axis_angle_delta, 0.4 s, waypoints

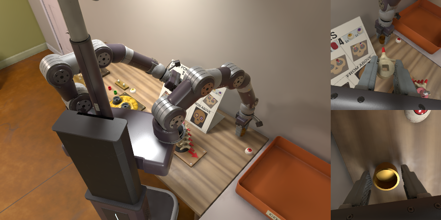R 379 -508 34, -1 0 -100, -86 52 1, 57. L 348 -216 298, 5 -81 -59, -100 -6 0, 32. Base. Camera -549 -367 1093, 67 21 -71, 25 -97 -5

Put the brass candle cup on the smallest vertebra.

right position: 0.0 0.0 -0.3; rotation: -0.75 -0.66 -0.03 0.1
left position: 0.0 0.0 0.0; gripper: 2.7
base: 0.0 0.0 0.0
